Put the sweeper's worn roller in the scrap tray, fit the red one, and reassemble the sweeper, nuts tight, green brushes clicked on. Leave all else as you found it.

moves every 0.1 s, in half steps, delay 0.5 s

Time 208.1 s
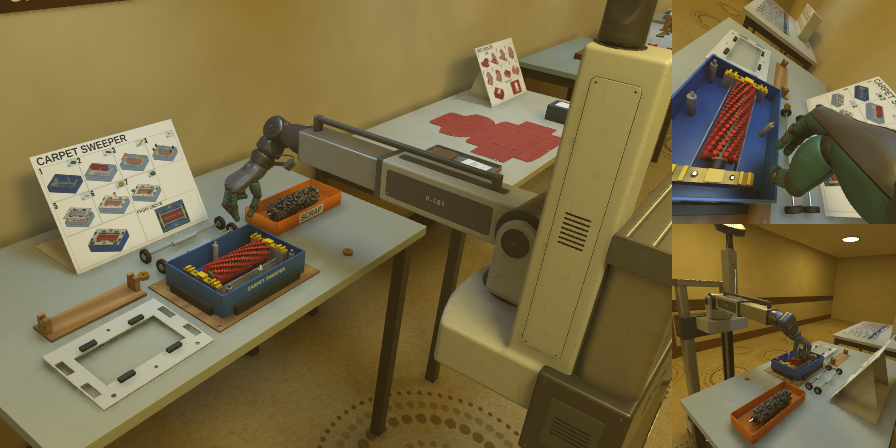C529 R452698619502600499408502462022t515529622i523566623m506566623r491532578l482532571e493646614

R462514504503570503500
R459534504502554501500
R455554506502536501500
R468568507503518500500
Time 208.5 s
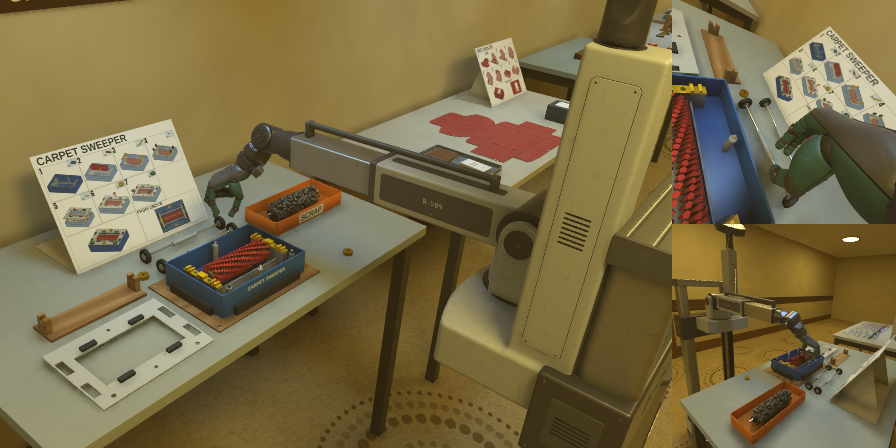C529 R439699620501600499403501523022t515529622i523566623m506566623r491532578l482532571e486647602

R485564502
R497542500
R502514501500500500500
hold
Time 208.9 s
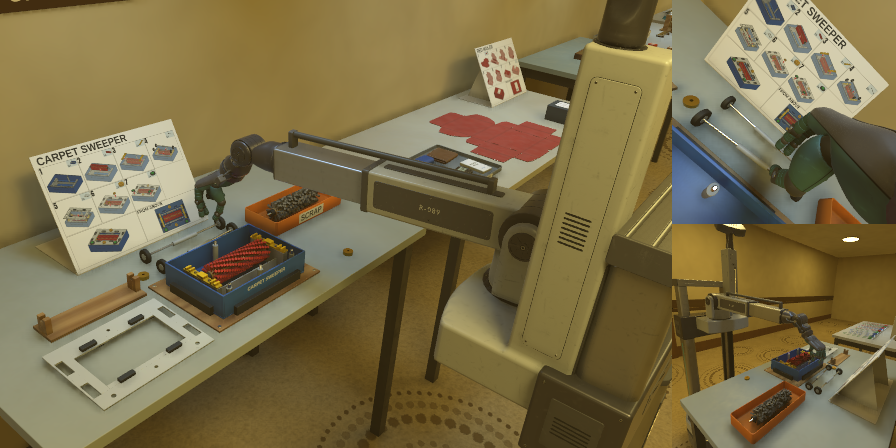C529 R431704620500600499418501558022t515529622i523566623m506566623r491532578l482532571e475653593

hold
hold
R500516503500492500500
R502532504499486502500
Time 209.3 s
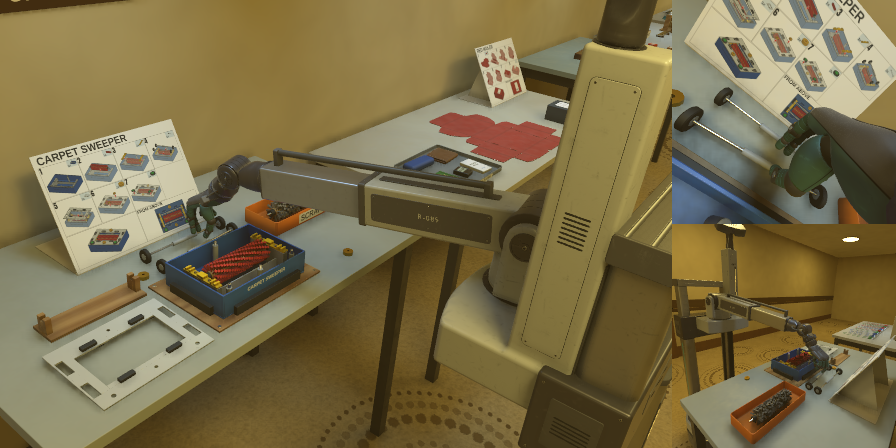C529 R428715620500600500421500562022t515529622i523566623m506566623r491532578l482532571e473661593

R502536504499488502500
R502532501
R500524500
R500514500
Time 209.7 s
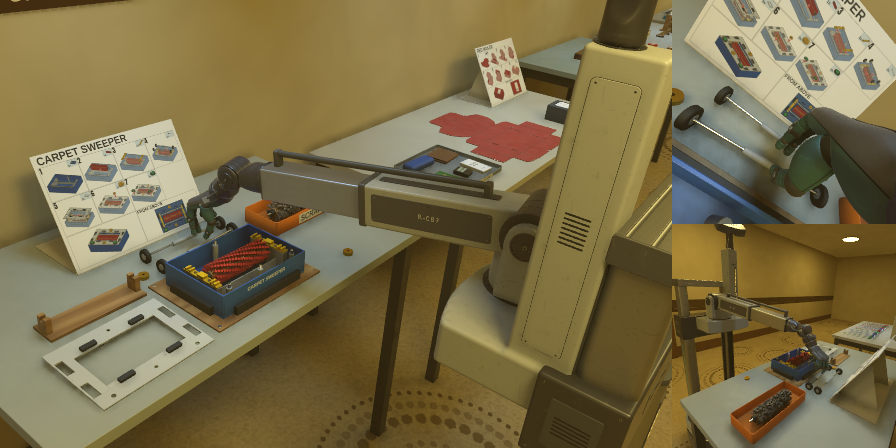C529 R428716621500600500420500560022t515529622i523566623m506566623r491532578l482532571e473662593

R502508501
hold
hold
Rt500501500i500498500m500499500
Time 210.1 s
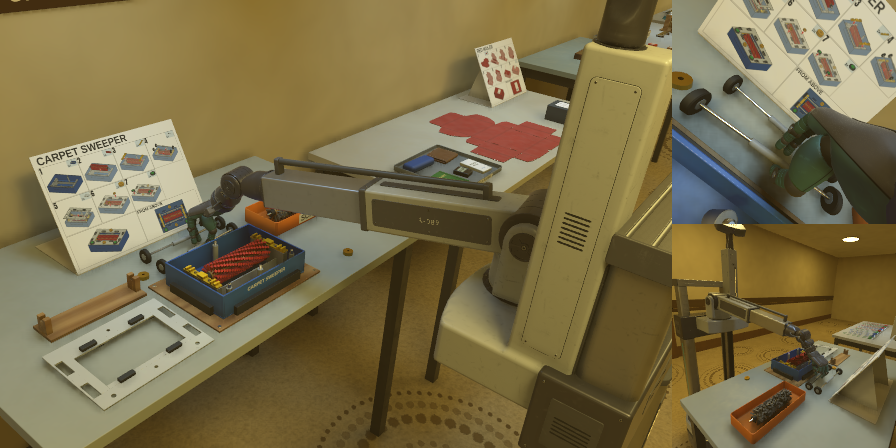C529 R428723621500600500417500556022t515529622i523566623m506566623r491532578l482532571e474668595

Rt500504500i500495499m500496500
hold
Rt500504500i500496499m500496500
Rt500503500i500499500m500496500
Rt500503500m500496500
Rt500503500m500496500
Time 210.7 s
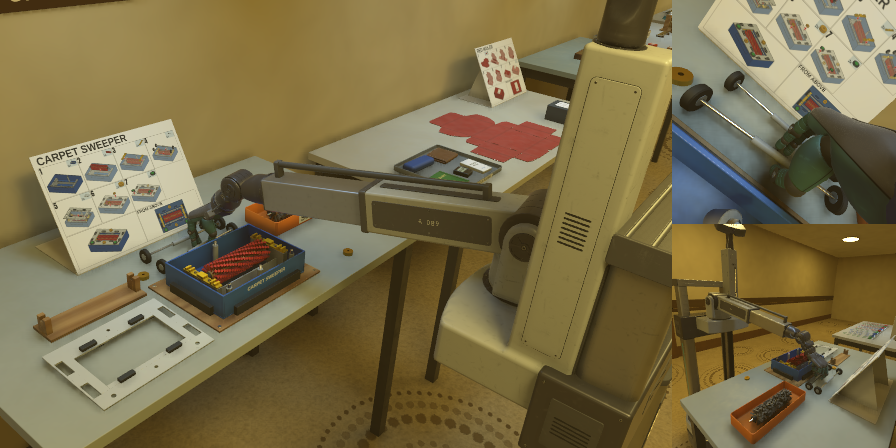C529 R428724621500600500417500556019t515530622i523564623m506565623r491532578l482532571e474669595

Rt500504500i500499500m500501500
Rt500499500m500501500
hold
hold
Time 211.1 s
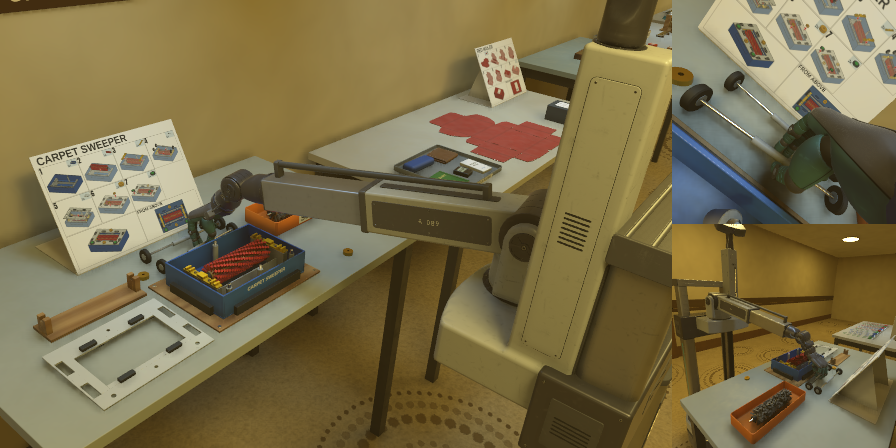C529 R428724621500600500417500556010t515535622i523561622m506559623r491532578l482532571e474669595

Ri500499500
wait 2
Ri500498500
hold
Ri500497499
Rt500505499i500499500m500497499r500499499l501500500
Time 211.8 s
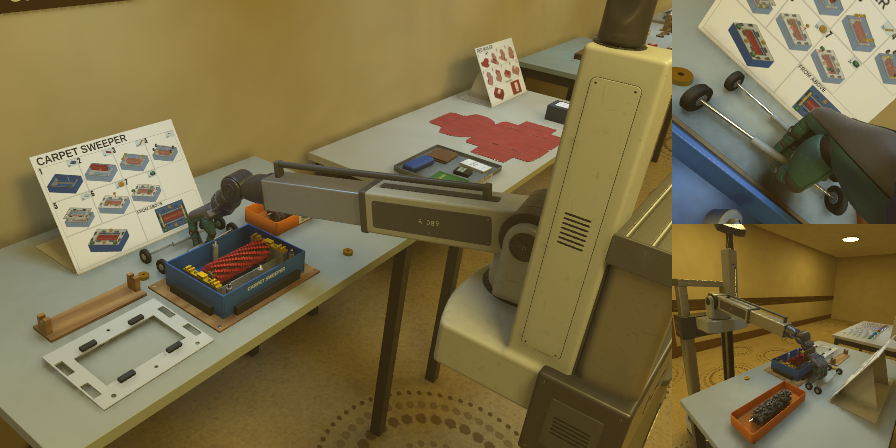C529 R428724621500600500417500556011t515534622i523560622m506561623r491532578l482532571e474669595

Rt501511496i499497499m500494497r500499496l501500497
Rt502516495i499495499m499492497l502499496
Rt501513495i499494498r500499496
Rr500499496l502500496
Ri499493498m500493497r500499496l501499496
Rr500499496l501499496
Rr500499496l501499496
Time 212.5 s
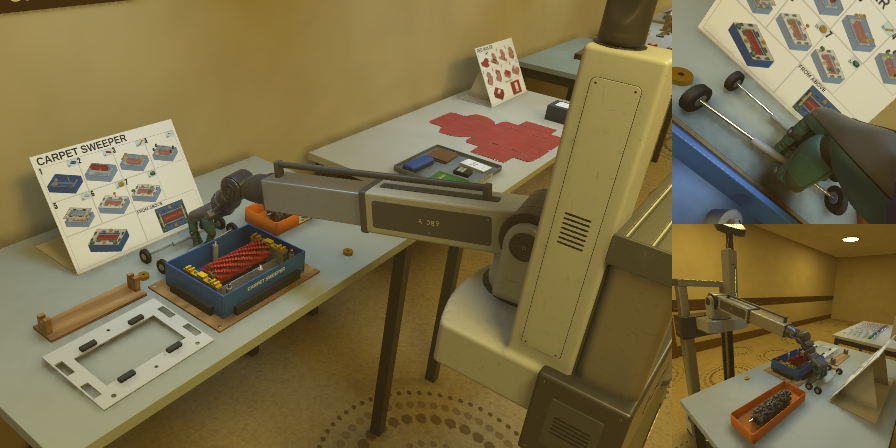C529 R428724621500600500417500556008t515536621i523559622m507559622r492531576l482532569e474669595

Rr500499496l501500496
R499494502r500499496
R499488502r500499496
R502480501r500500496l500501498
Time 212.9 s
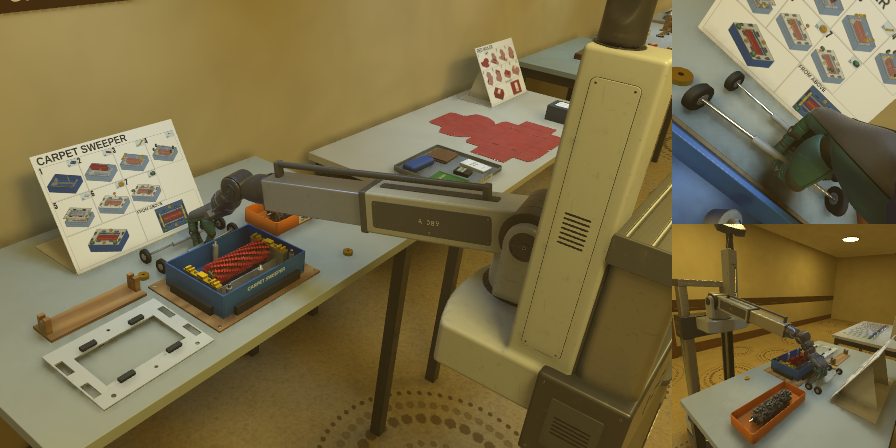C529 R428724621500600500417500556007t515536621i524559622m506559623r492530572l483531563e474669595

R502472501
R502464501
R502462501r500500497
R502474501
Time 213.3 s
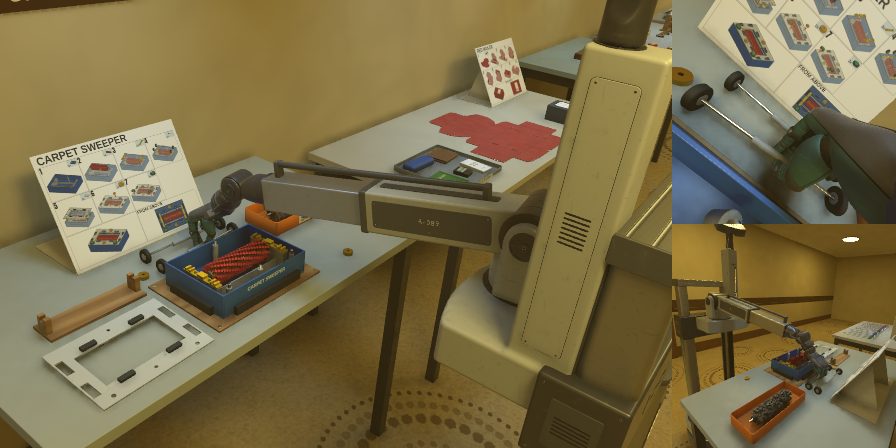C529 R428723621500600500417500556007t515536621i524559622m506558623r492528568l484530559e474668595

hold
hold
hold
R500474503
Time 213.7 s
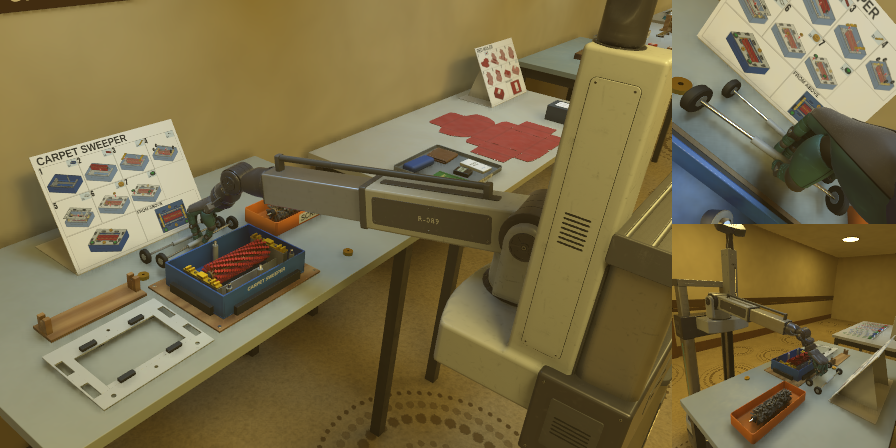C529 R428717621500600500417500556007t515536621i524559622m506558623r492529565l483531557e474662595

R503446500
R512426489500496500500
R518424479501490498500
R520446477501470496500
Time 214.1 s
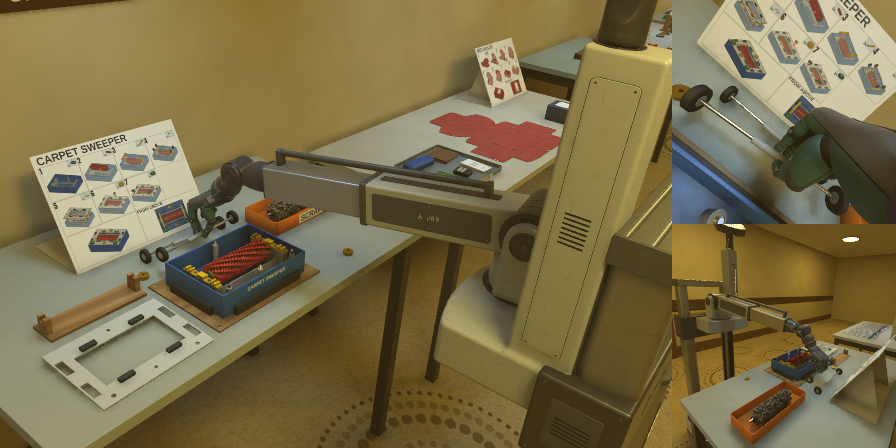C529 R428715621500600500417500556007t515536621i524559622m506558623r492528564l483531557e474661595

R516474482500448494500
R513488485499438492500
R516492485499436492500
R520494480501436493500
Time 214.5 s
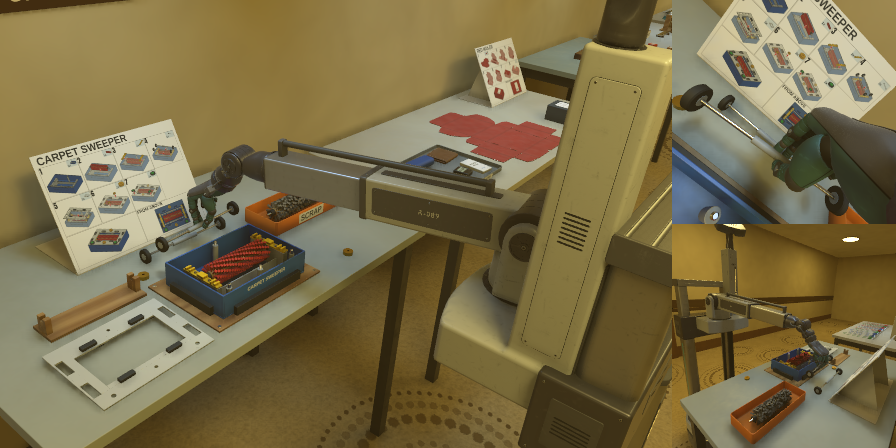C529 R430703619500600500416500554007t515536621i524559622m506558623r492528564l483531557e477649593

R521496476501436493500
R522498474499436492500
R524500476499436492500
R525502474501436493500
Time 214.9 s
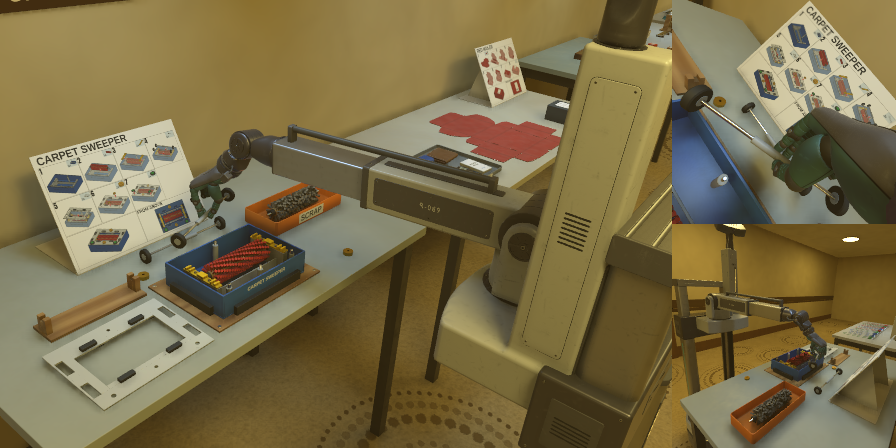C529 R434697614505600502401505514007t515536621i524559622m506558622r492528564l483531557e480645598

R525502471501436493500
R525500471501436493500
R524500473501436493500
R524500473502436494500
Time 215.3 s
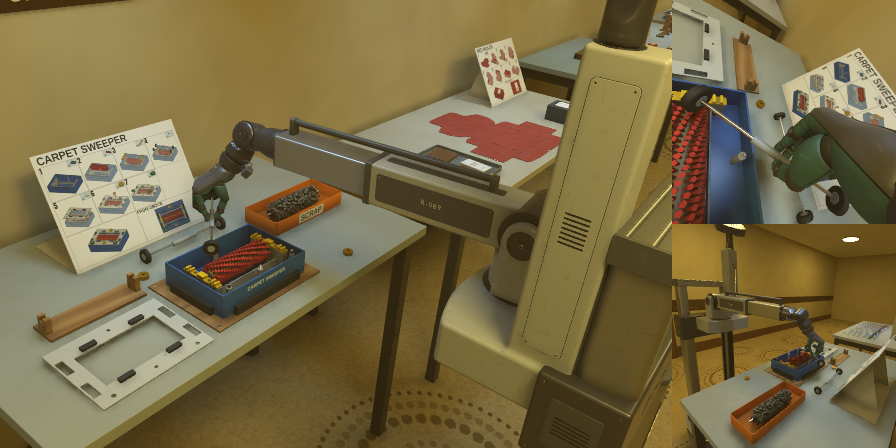C529 R439696609509599507406510468007t515536621i524559622m506558622r492528564l483531557e479643602

R526500473504436495500
R526500473505438497500
R526500473507438498500
R528502471507436498500
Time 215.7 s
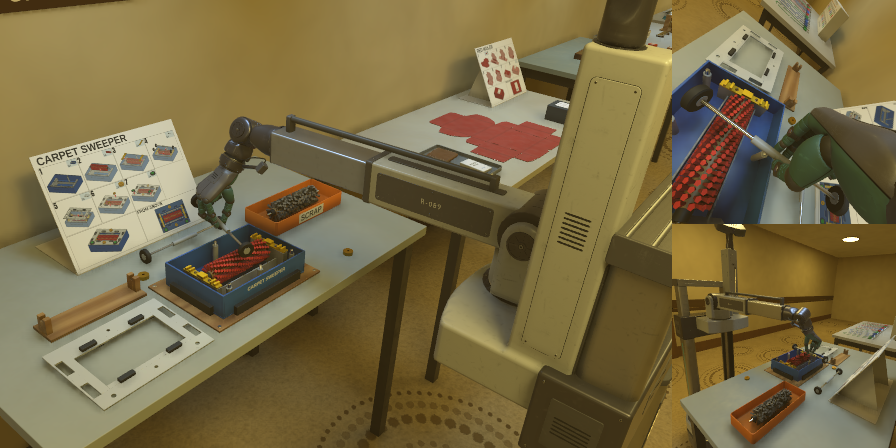C529 R443697603509599512428515432007t515536621i524559622m506558622r492528564l483531557e476642603

R528502471507436498500
R526500473507436498500
R526500473507436498500
R528500474507438498500
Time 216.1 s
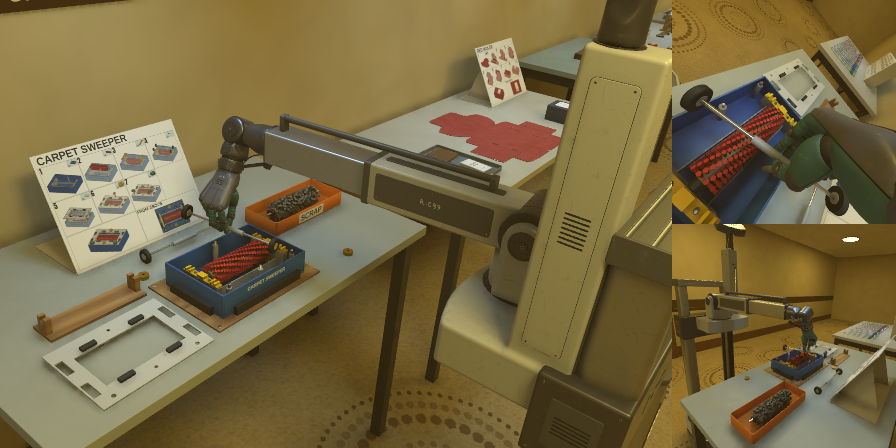C529 R449696597503598519466519408007t515536621i524559622m506558622r492528564l483531557e473641599

R528500474508438499500
R525502477508438499500
R521506479508438499500
R521512481507442498500
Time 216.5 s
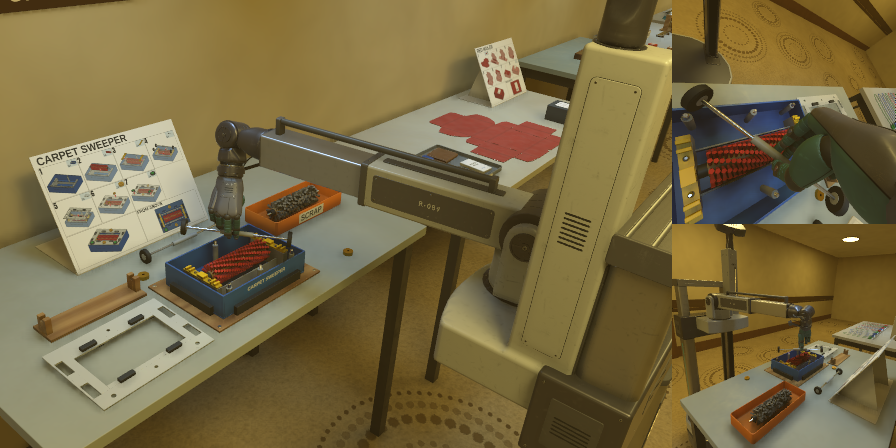C529 R454696591493597524512525404007t515536621i524559622m506558622r492528564l483531557e472641590

R520520480506452500500
R515536486503472500500
R509548492
R504538498
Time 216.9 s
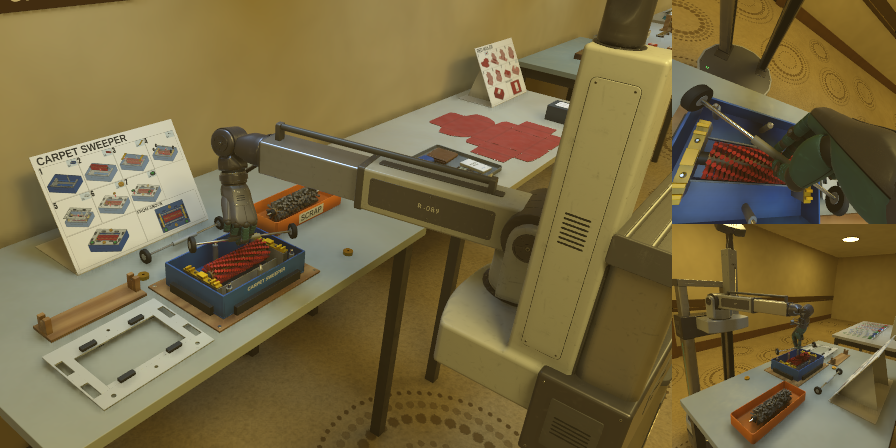C529 R460697584480595524558531425007t515536621i524559622m506558622r492528564l483531557e473640579

R502518501500500500500
hold
R502500501
hold
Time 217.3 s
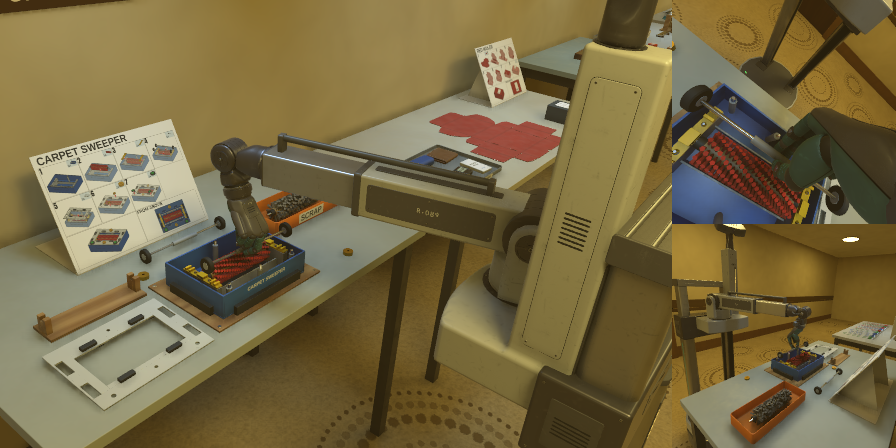C529 R462703581475594521574533441007t515536621i524559622m506558622r492528564l483531557e475647573

hold
R502504501
R503508503498498499500
R503510503
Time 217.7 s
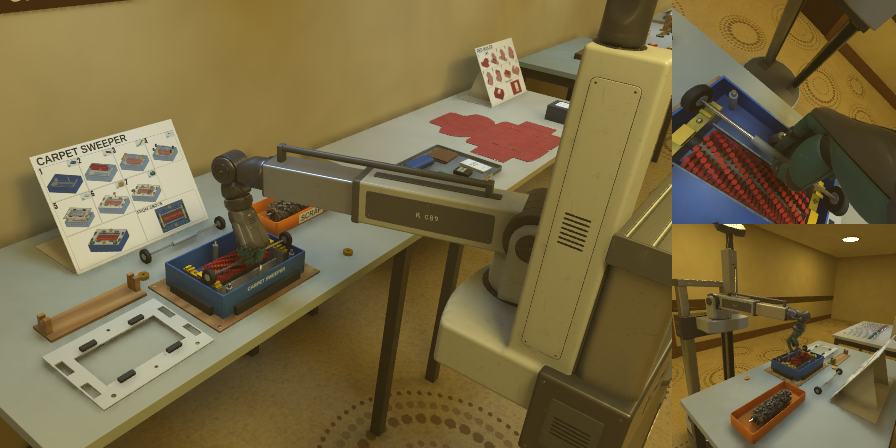C529 R463707581475594521574533442007t515536621i524559622m506558622r492528564l483531557e475649572

R502510501
R502508501
R502504501
R500502503
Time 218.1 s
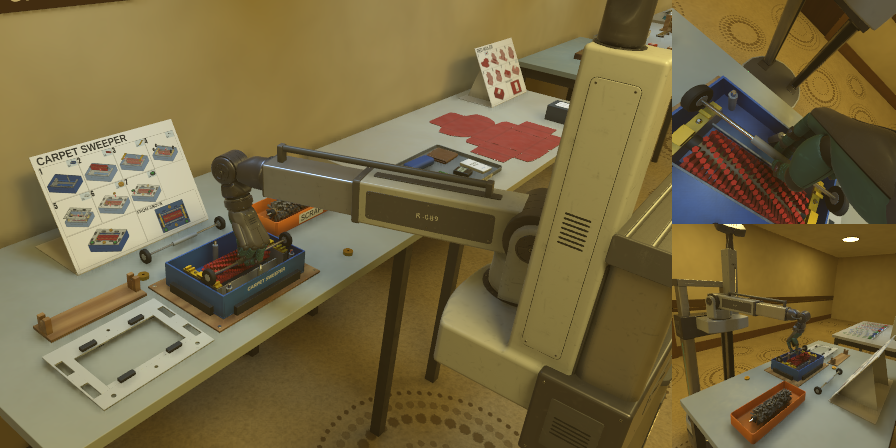C529 R463708580475594521574533442007t515536621i524559622m506558622r492528564l483531557e475650572

hold
hold
hold
hold
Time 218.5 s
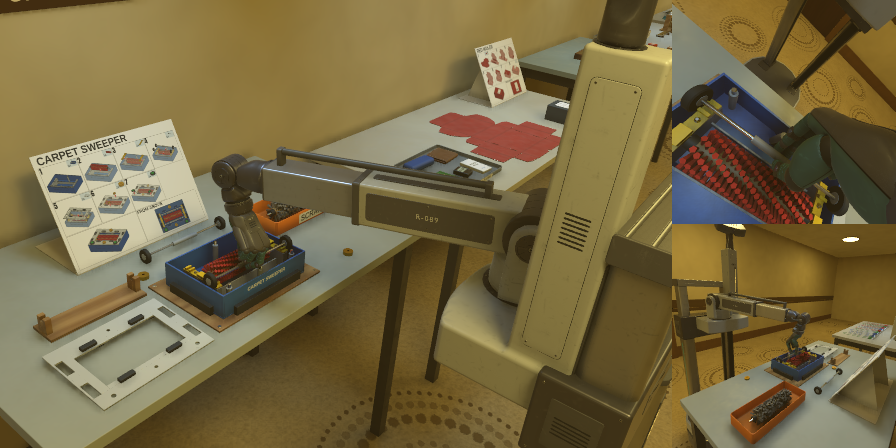C529 R463710580475595520575532442007t515536621i524559622m506558622r492528564l483531557e475651572

R499498502499500502500
R497500503
R500504503
R500506503
R502504501
R502504501t501511496i498493498
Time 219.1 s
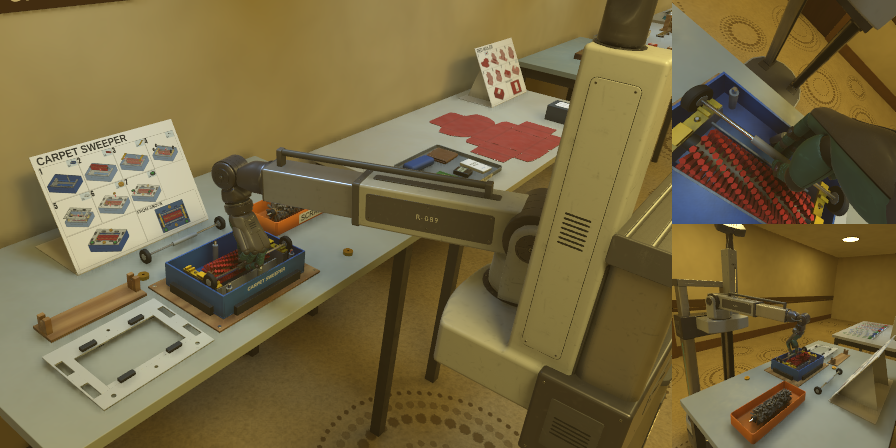C529 R463710580475595520575532442007t515536621i524559622m506558622r492528564l483531557e475651573

R502506501
R500504503
R500502503
hold
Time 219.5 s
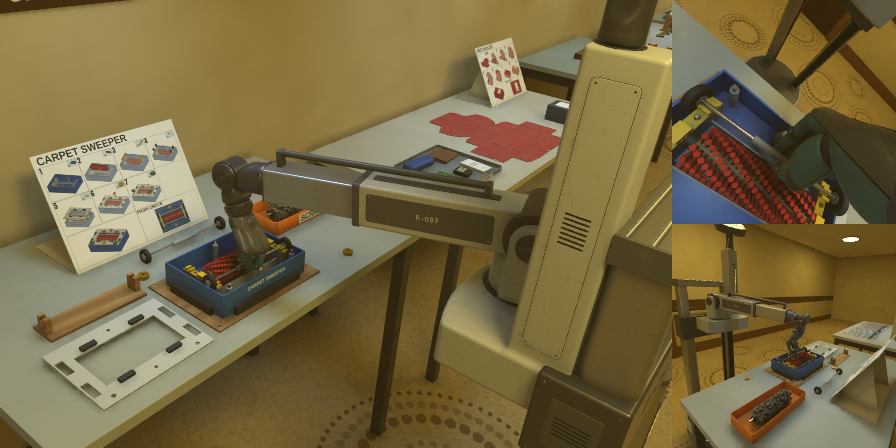C529 R463711581475595520575532442007t515536621i524559622m506558622r492528564l483531557e475652573

hold
hold
Rt501506498i500496499m500497498r500500499
Rt500501500i500501500m500501500r500501500
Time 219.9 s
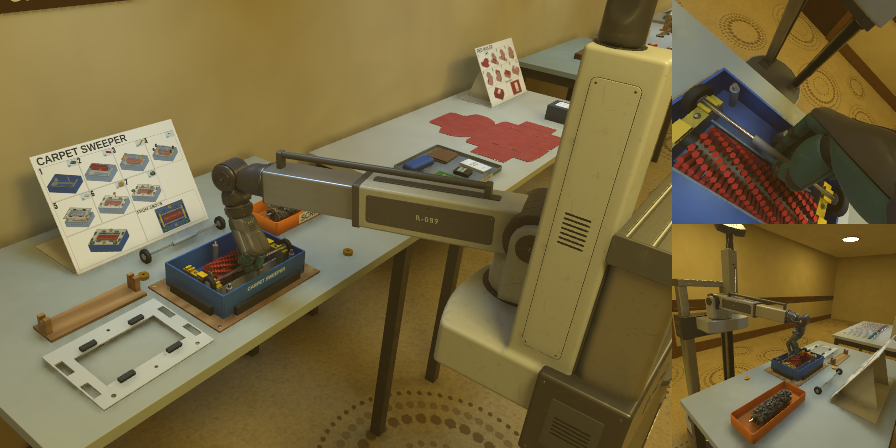C529 R463712581475595520575532442007t515536621i523559622m506558622r492528564l483531557e475653573

Rt500499500r499500500
Rr500500499
Rt500498500i500501500m500500499r500500499
Rt500498500m500501500
Rt500497500i500502500m500501500
Rt500496500
R502498501t500496501i500503500
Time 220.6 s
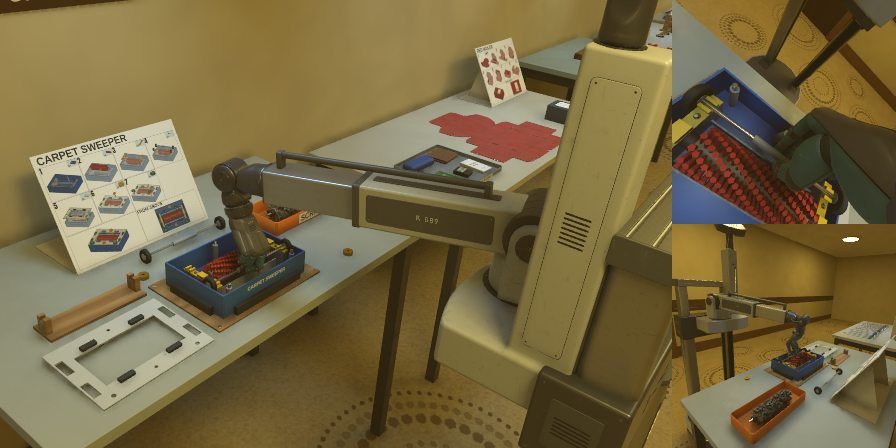C529 R463712581475595520575532442009t515536621i523560622m506560623r492529565l483531557e475653573

R503494500t500496501
R504488498i500504501
R504480498i500505501
R504472501t500501500i500504501
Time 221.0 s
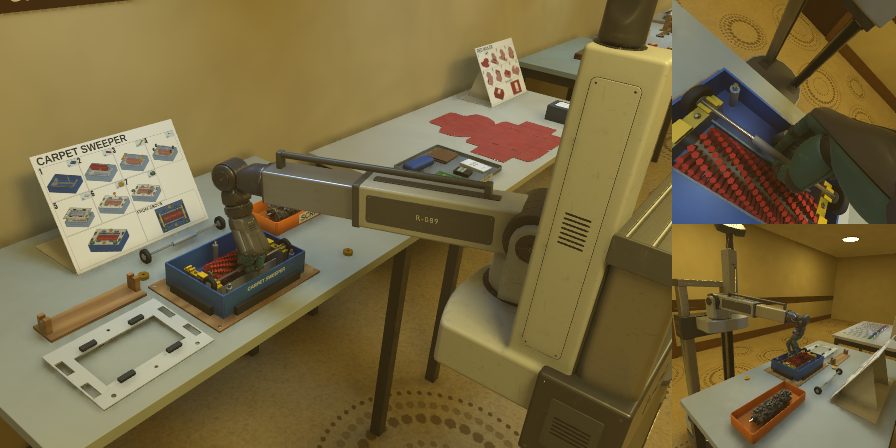C529 R463712581475595520575532442010t515535620i523559622m506561623r492529564l483531557e475653573

R502464501t500501500i500501500m500502500r500500503l500500502
R502462501t500500501i501500500r500499505l500499506
R502464501r499501509l500500506
R500474503m500501500l499501509
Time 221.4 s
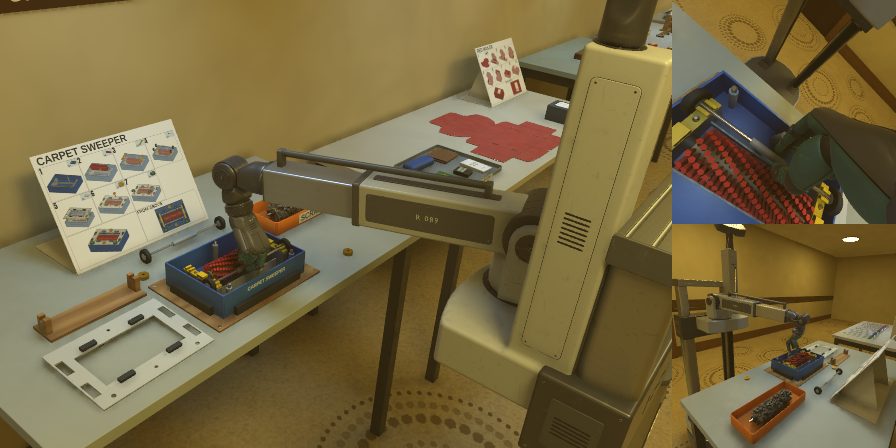C529 R463709580475595520575532442015t515532621i522563622m506561623r492529564l483531557e475651572

R500488503498500499500
Ri500500501r500501503l500501503
Rr500501503l500501502
Rl500501502
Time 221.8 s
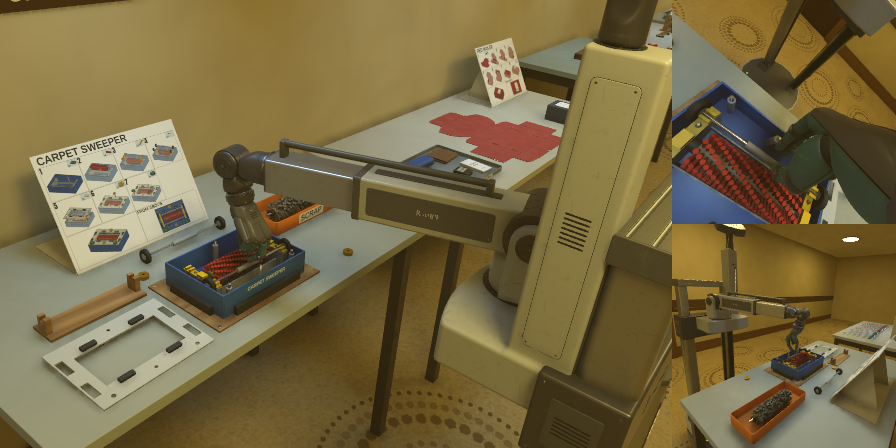C529 R464702580474595520575532442016t515532622i523564622m506563623r492528570l483530561e476644572

R496500507499508502500t500497500i500502500m500502500r500501502l500501504
R487500515497524500500
R476498524494542500500m500502500l500500501
R468498533493558499500l500500501
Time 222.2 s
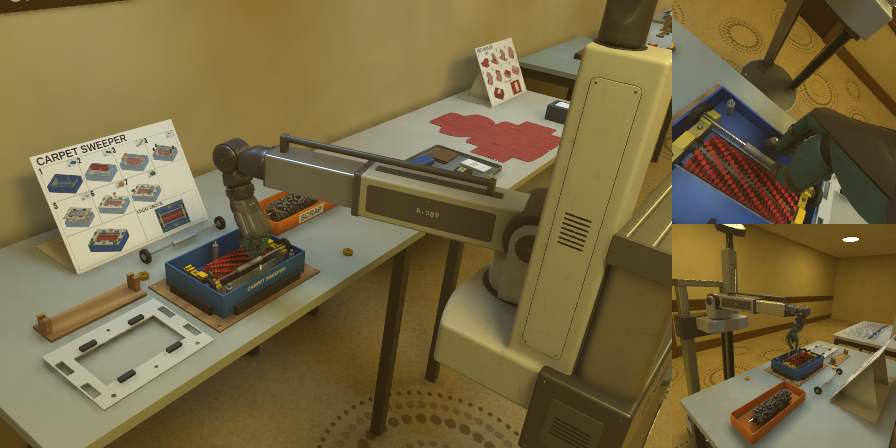C529 R464700580475595519575532442017t515532622i523564623m506564623r492530576l482532567e476643573

R463498539493568499500
R462498541492570501500
R462498541492570501500
R463498539490570499500
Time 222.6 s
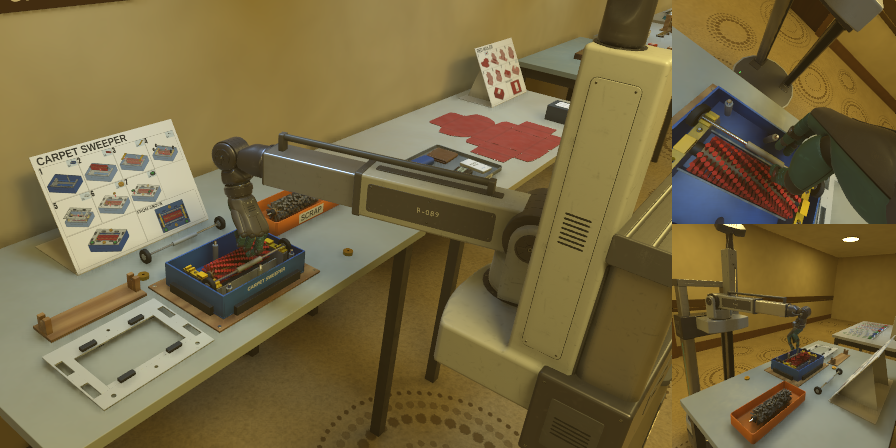C529 R461700583478595521564530429021t515529622i523566623m506566623r492531578l482532570e473643577

R463498539492570501500
R463498542492570501500
R463498542492570501500
R463498542493570499500
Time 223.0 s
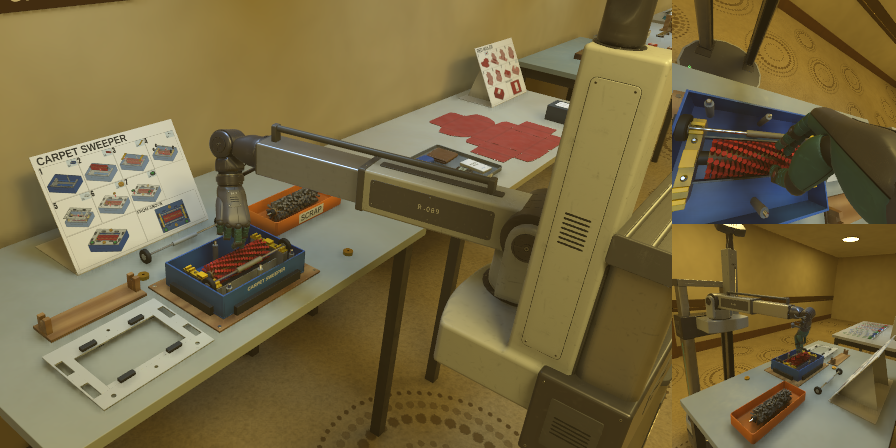C529 R453700591492597524520525405022t515529622i523566623m506566623r492531578l482532571e469643591

R463498542493570502500
R465500541496570505500
R465500541498570506500
R465498541498570509500
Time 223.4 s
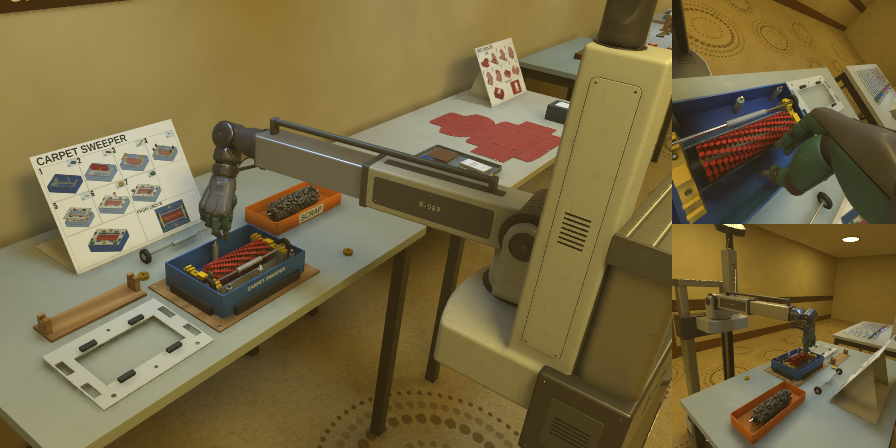C529 R445699599504598519470519407022t515529622i523566623m506566623r492531578l482532571e469644602

R466498539499572510500
R467498541502572510500
R467498541502570510500
R466500539501570508500
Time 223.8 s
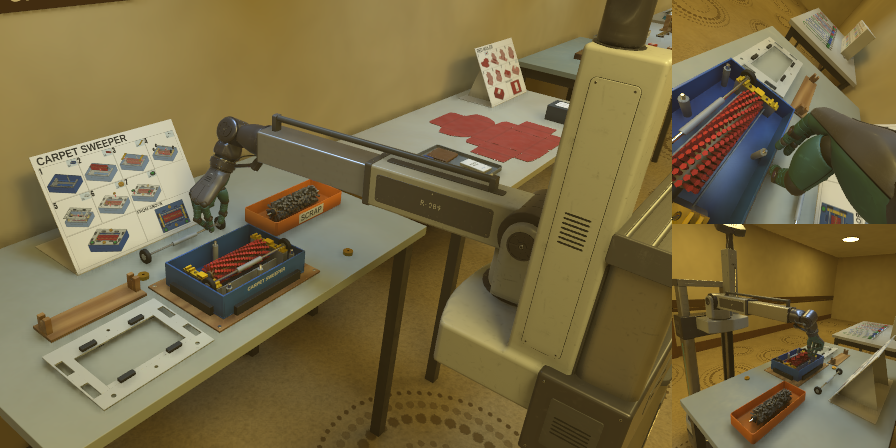C529 R437699608511599510426515434022t515529622i523566623m506566623r492531578l482532571e470644608

R469502536501570508500
R471504533502572510500
R477506530502572510500
R479508524501570508500
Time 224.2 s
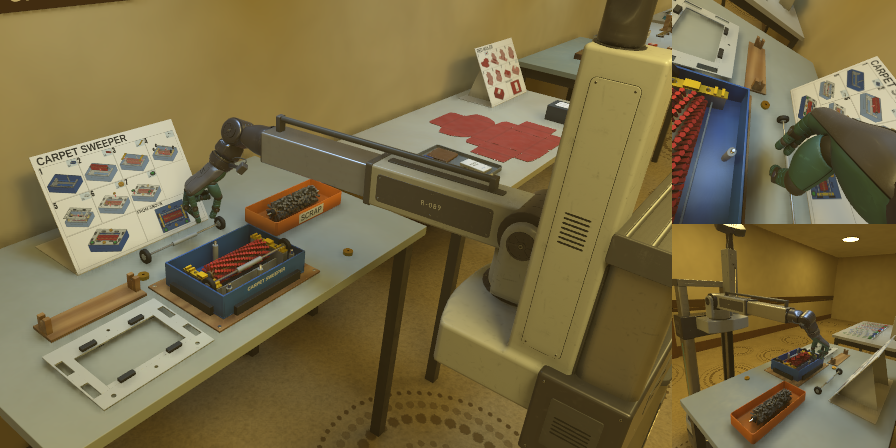C529 R430699616509600504402509480022t515529622i523566623m506566623r492531578l482532571e472645608

R479522524502560507500
R474544530503540505500
R475560529503522503500
R486568517
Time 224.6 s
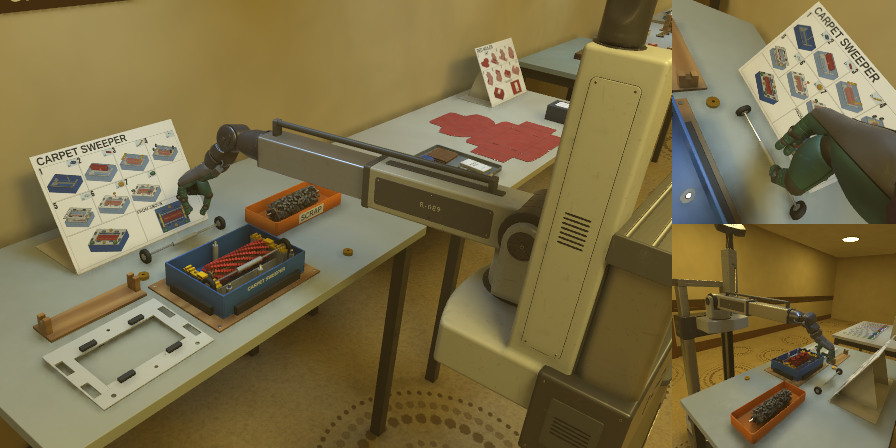C529 R423699623504600500406504533022t515529622i523566623m506566623r492531578l482532571e469647603

R495552506
R499526502
R502506501500500500500
hold
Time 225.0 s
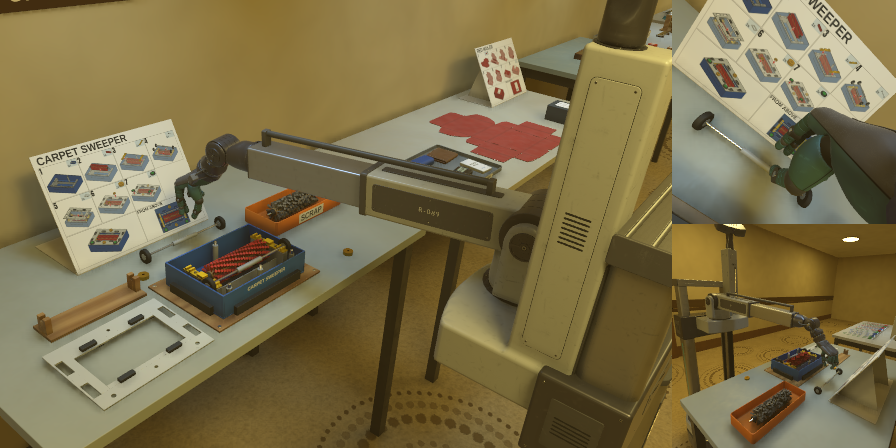C529 R417709629500600499421500562022t515529622i523566623m506566623r492531578l482532571e463655601

hold
hold
R502514501500498500500
R502530501500496500500
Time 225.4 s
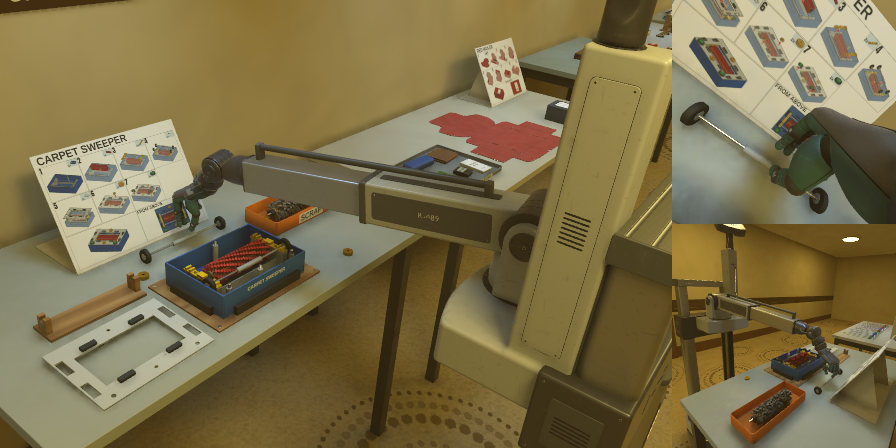C529 R417715630500600500421500562022t515529622i523566623m506566623r492531578l482532571e462661601

R502536501
R502532501
R502524501
R500514503
R500506503
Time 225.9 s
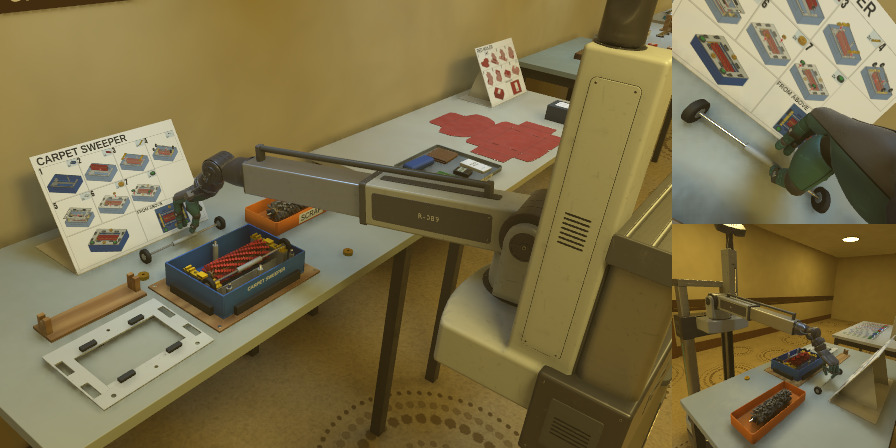C529 R417718629500600500421500561022t515529622i523566623m506566623r492531578l482532571e462664602

hold
Rt500503499i500495499m500499500
Rt500506500i500492499m500495500
R500500500i500494499
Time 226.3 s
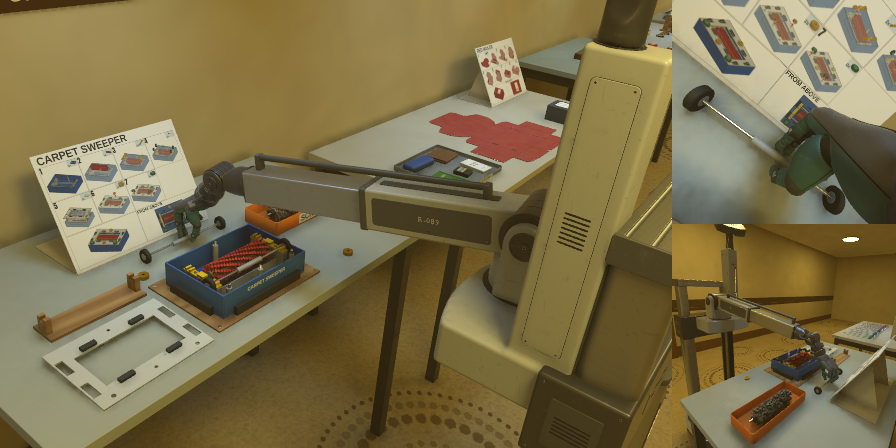C529 R417723630500600500420500561022t515529622i523566623m506566623r492531578l482532571e462669602

Rt500504500m500495500
Rt500504500i500497499m500495500
Rt500500499i501500500m500497500
Rt501505498i500498500m500499499r500500499l501500499
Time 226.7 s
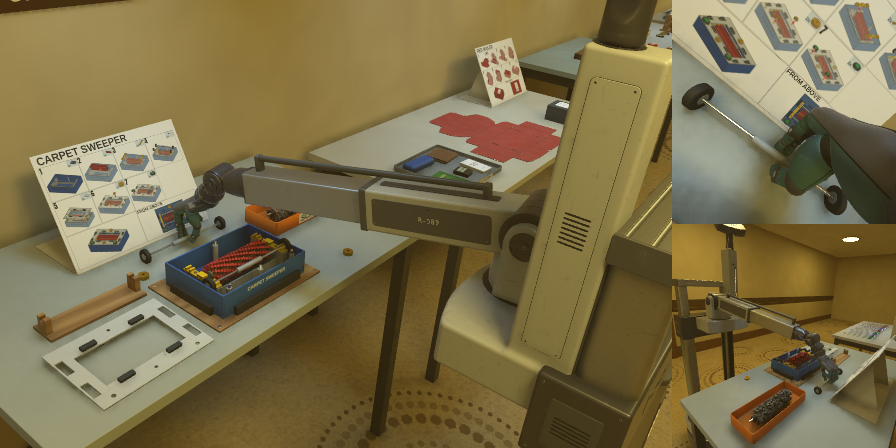C529 R417724630500600500420500561016t515531622i523561623m506565623r492531578l482532571e462669602

Rt502511496i499495499m499497498r500499496l501499496
Rt502515494i498493498m499495497l502499496
Ri498493498r500499496l502499496
Ri499492498m500493497r500499496l502500496
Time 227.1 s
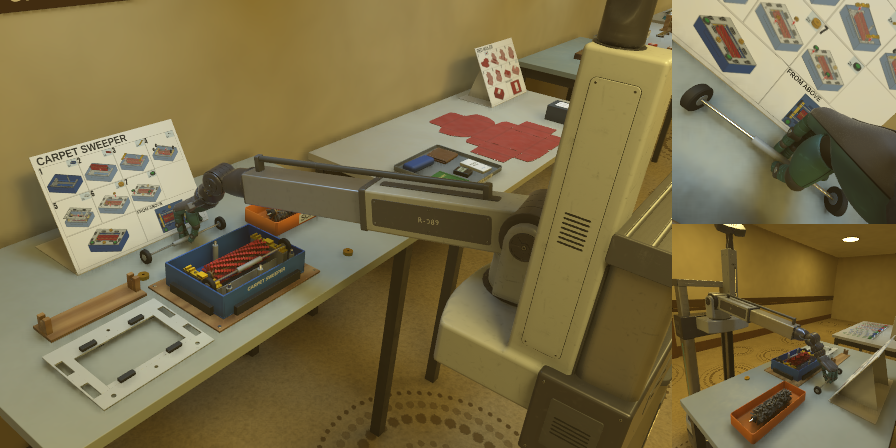C529 R417724630500600500420500561010t515534622i524559622m507559623r492531578l482532571e462669602

Rr500499496l501499496
Ri499491497r500499496l501499496
Ri498492498r500499496l500499496
Rr500499496
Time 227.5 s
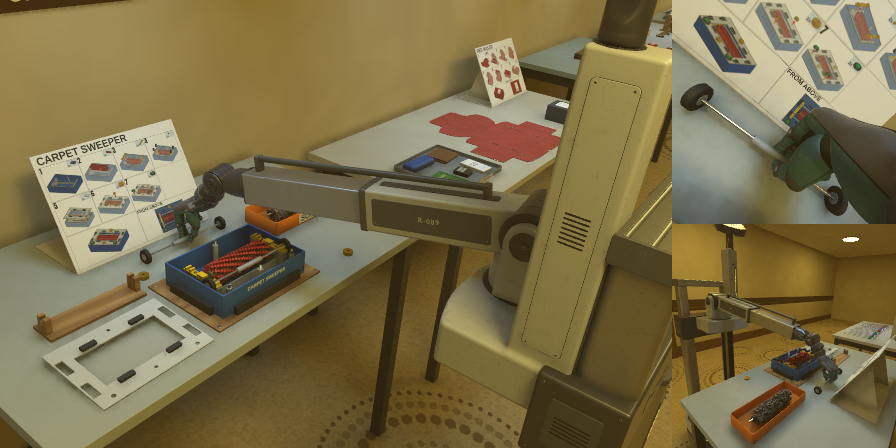C529 R417724630500600500420500561007t515537621i523559622m506559622r492530574l483531566e462669602

R502498501r500499496l500500498
Rr500499496l500501498
R503498503
hold
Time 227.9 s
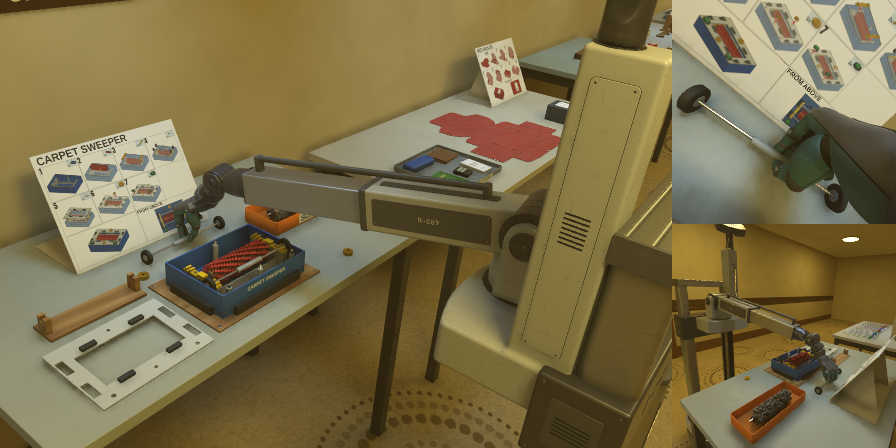C529 R417724630500600500420500561007t515536621i524558622m506559622r492529570l484530561e462669602

R502498501t501514495i499493498m499494498r500500497l501500499
hold
R500496500
R500490500
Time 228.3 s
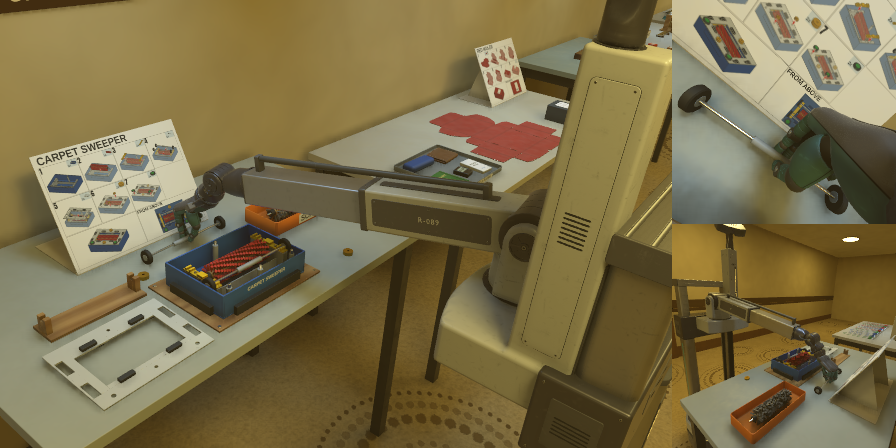C529 R417724630500600500420500561007t515536621i523558622m506558622r492528566l483531558e462669602

R502482501
R502476501
R502470501
R502462501
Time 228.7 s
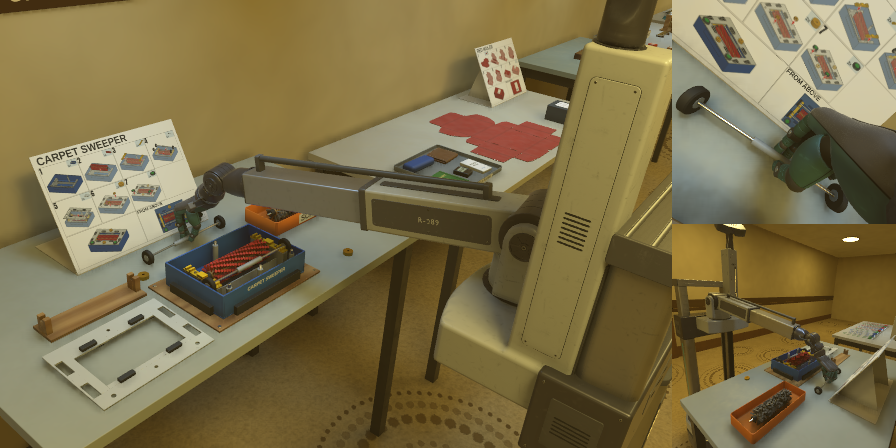C529 R417724630500600500420500561007t514536621i523557622m506559622r492528565l484531556e462669602

R502466501
hold
hold
hold
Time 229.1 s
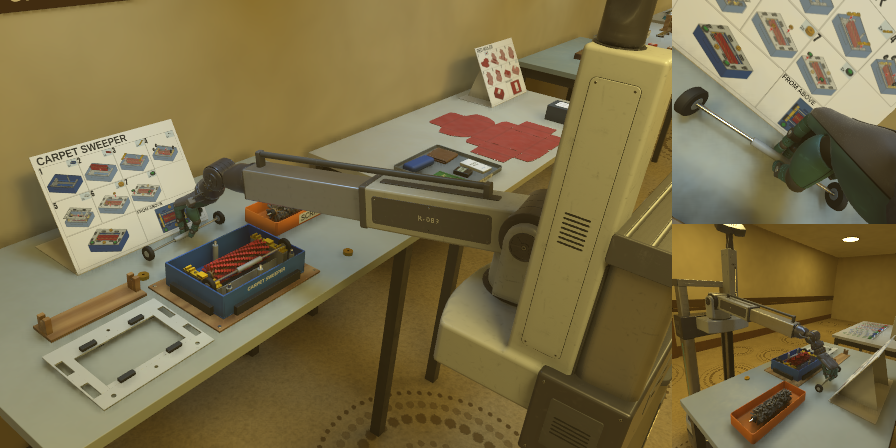C529 R417719630500600500420500561007t514536621i523557622m506559622r492528564l484531556e462665602

hold
R502474501
R504446498
R516424485
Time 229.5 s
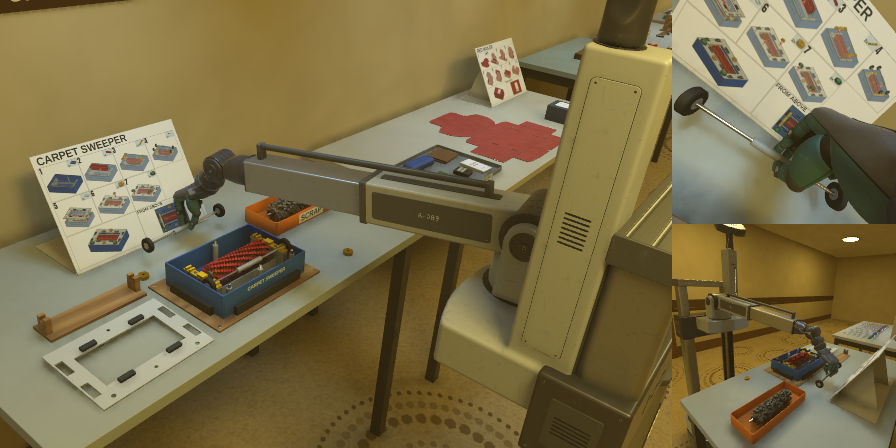C529 R418715630500600500420500561007t514536621i523557622m506559622r492528564l484531556e463661602

R533420468497500497500
R556440445488502487500
R572468430480506477500
R580486421478506476500
R583498416478506476500
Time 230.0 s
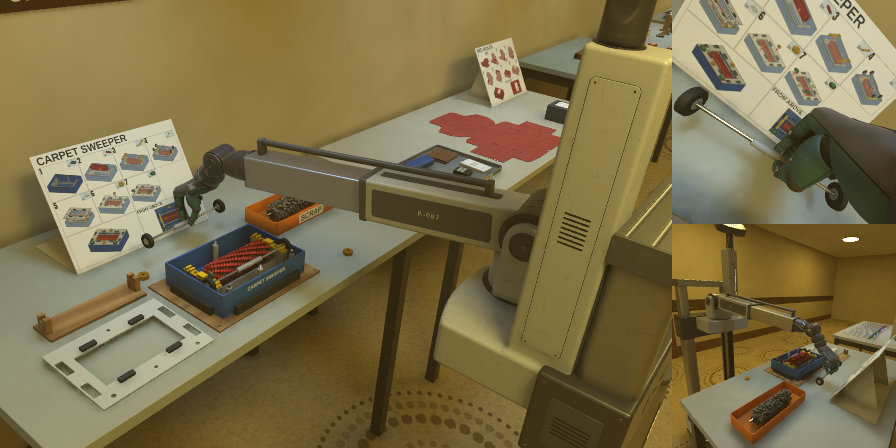C529 R419705628500600500420500561007t514536621i523557622m506559622r492528564l484531556e464653600

R581512419480506477500
R569526430482504481500
R547544456488502487500
R521550481
